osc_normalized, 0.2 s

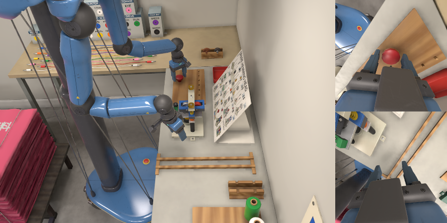R 354 -177 153, 19 18 -97, 68 -74 0, 60. L 335 375 41, 0 0 -100, 84 55 0, 62. Base. Camera 453 -1087 1175, -10 71 -69, 99 6 -9

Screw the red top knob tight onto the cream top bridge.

[0.000, 0.000, 0.000, 0.000, 0.000, 0.000, -0.27, 0.000, 0.000, 0.000, 0.000, 0.000, 0.000, 0.23, 0.000, 0.000, 0.000]
